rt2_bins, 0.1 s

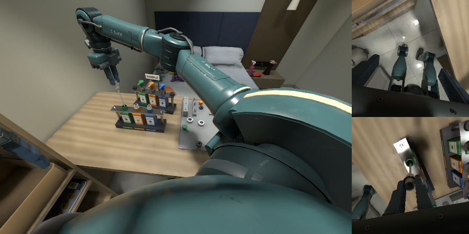R 621 -208 291, 1 1 -100, 41 -91 0, 18. L 334 112 331, 0 0 -100, 0 -100 0, 110. Base. Head -45 45. Camera 86 -58 545, 50 -50 -71, -71 -71 0

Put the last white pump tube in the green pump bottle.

0 127 128 113 128 127 128 218 128 128 128 128 128 128 0 128 128 128 128 128
